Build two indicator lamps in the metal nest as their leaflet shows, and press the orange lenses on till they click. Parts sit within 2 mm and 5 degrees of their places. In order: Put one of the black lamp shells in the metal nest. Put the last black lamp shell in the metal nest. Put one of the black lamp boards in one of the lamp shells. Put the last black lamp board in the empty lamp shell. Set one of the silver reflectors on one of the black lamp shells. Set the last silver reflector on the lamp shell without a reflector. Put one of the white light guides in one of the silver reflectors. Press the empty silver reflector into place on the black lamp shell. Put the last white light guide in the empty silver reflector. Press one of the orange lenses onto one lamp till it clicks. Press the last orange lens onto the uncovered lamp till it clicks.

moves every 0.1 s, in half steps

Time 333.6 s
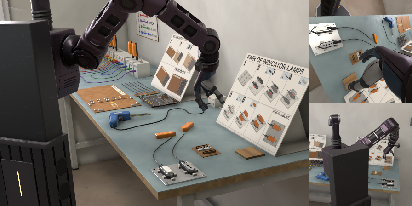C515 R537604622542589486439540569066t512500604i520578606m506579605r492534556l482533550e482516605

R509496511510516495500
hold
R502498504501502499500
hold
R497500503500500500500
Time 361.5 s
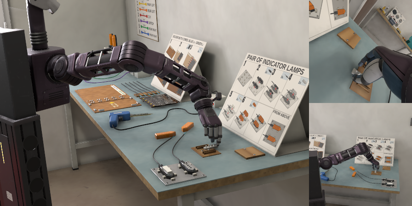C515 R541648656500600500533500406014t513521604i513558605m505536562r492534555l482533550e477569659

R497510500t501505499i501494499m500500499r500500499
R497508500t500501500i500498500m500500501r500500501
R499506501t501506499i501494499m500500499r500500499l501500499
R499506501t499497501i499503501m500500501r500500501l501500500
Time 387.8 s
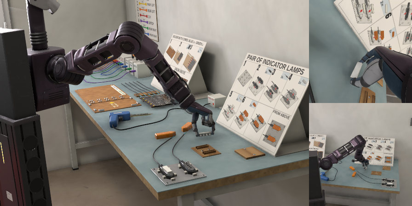C515 R535648681505596472599500516029t513511604i513567605m505538552r492534548l482535543e474555665

R500496494554500508500r500501499
R501496493554500508500
R500498492554500508500
R500500492556500510500
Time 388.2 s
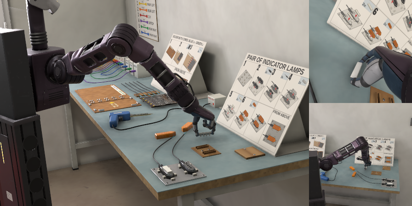C515 R535648681498599513599500517029t513511604i513567605m505538552r492535547l482535543e469555658

R501500493556500510500
R500502494554500508500
R498504496554500508500
R498506496549500509500
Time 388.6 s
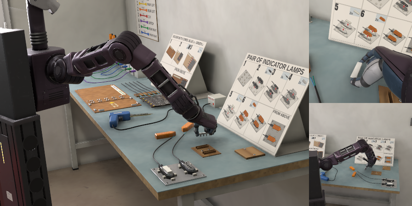C515 R535648680491585551599500516029t513511604i513567605m505538552r492535547l482535543e471561656

R498506496543500506500
R499506499533500505500
R500504500521500503500
R499502501510500501500
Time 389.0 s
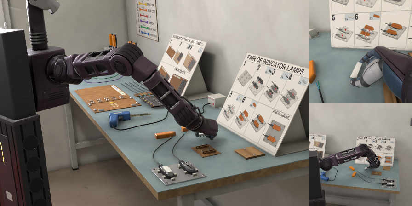C515 R535649680488572568599500517029t513511604i513567605m505538552r492535547l482535543e472570653

hold
hold
R499500501
R499502501
R499506501
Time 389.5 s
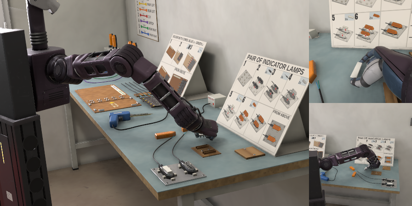C515 R535649680488572568599500517029t513511604i513567605m505538552r492535547l482535543e472571653

R499506501
R499504501
R499502501
R499502501
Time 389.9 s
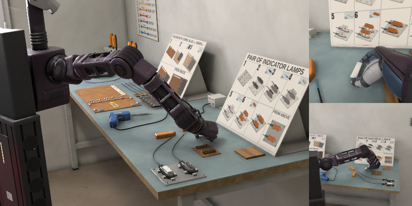C515 R535650680488572568599500517029t513511604i513567605m505538552r492535547l482535543e472573652

hold
R499500501
R499500501
R497502500
hold
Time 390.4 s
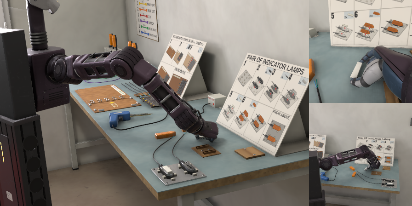C515 R535651680488572568599500517029t513511604i513567605m505538552r492535547l482535543e472573652

R497502503
hold
R499498501
hold
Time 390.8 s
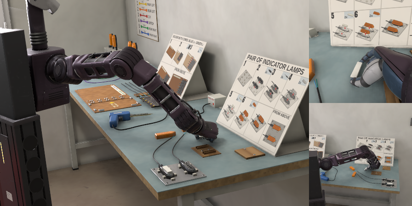C515 R535651680488572568599500517029t513511604i513567605m505538552r492535547l482535543e472573652

hold
hold
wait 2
Rt501509499i501491499r500501500
Rt500503500i500497500r500501500
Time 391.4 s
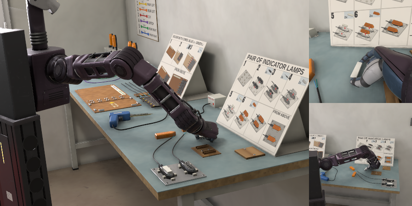C515 R535651680488572568599500517029t513511604i513567605m505538552r492536547l482535543e472573652

Rt500499500i500501500r500499500
Rt500497500i500503500r500499500
Rt500495500i500505500
Rt500489500i500511500m500499504r500499502l500500502
Rt500492500i500508500m500500505r500499505l500498504
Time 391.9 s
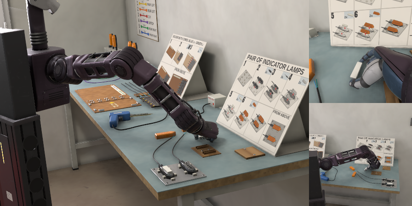C515 R535651680488572568599500517038t513505605i513574605m505537553r492535548l482535543e472573652

Rm500500506r500499504l501497504
Rm500500505l501499504
Rm500499504r499501503l500500502
Rm500499503l500500502
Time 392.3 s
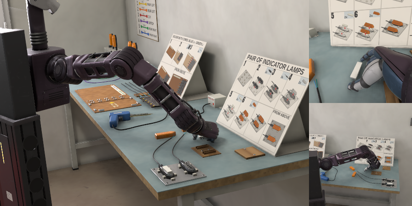C515 R535651680488572568599500517045t513500604i513578605m505537560r492534552l482533548e472573652

Rr500500503
Rm500500501l500500501
R497494503
R497490503
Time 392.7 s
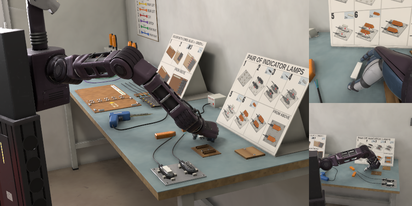C515 R535650680488572568599500517045t513500604i513578605m505536562r492534555l482533550e472573652

R499482501496504502500
R499476501488508505500
R499480504475512507500
R497484506462516506500
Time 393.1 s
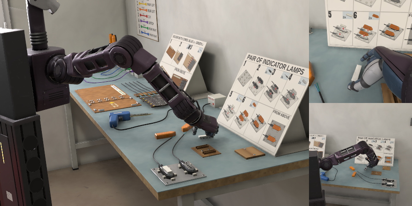C515 R535647680490580559599506509045t513500604i513578605m505536562r492534555l482533550e472564655

R498488509453520504500
R498488509448524504500
R496490507446528503500
R496492507449530503500
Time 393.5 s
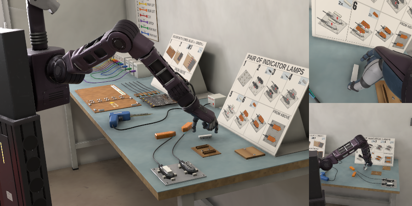C515 R535645681496596526599507487045t513500604i513578605m505536562r492534555l482533550e470552660

R497492506453536501500e503494511
R497492506459542498500e515500522
R499492504472550499500
R499492501486556501500
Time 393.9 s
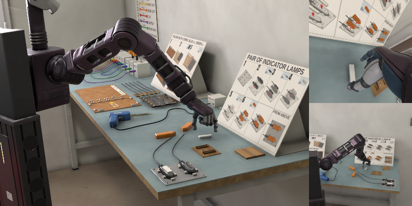C515 R535644681500600502588501453045t513500604i513578605m505536562r492534555l482533550e473551665

R499494501494558500500
R500494500497560500500e523506537
R500494500500558500500
R499494501500558500500
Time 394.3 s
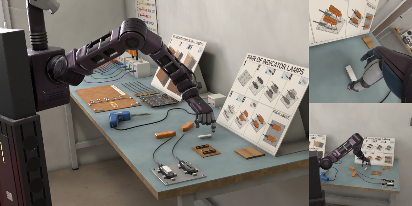C515 R535642681500600500559500419045t513500604i513578605m505536562r492534555l482533550e477553672

R499496501500556500500
R499498501500550500500
R499498504500542500500
R499498504500534500500
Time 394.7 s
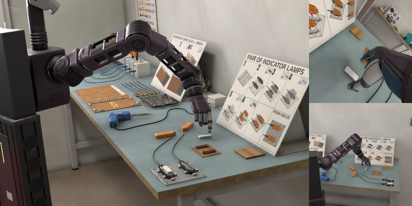C515 R535642681500600500527500404045t513500604i513578605m505536562r492534555l482533550e481556678

R499500504500526500500
R497502503500516500500
R499500501500508500500
hold
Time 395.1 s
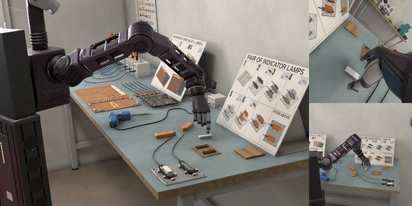C515 R535643682500600500516500401045t513500604i513578605m505536562r492534555l482533550e483557681

hold
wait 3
Rt500499500i501502500m500500505
Rt500496500i503506500m499504521
Rt500492500i506509500m499524537
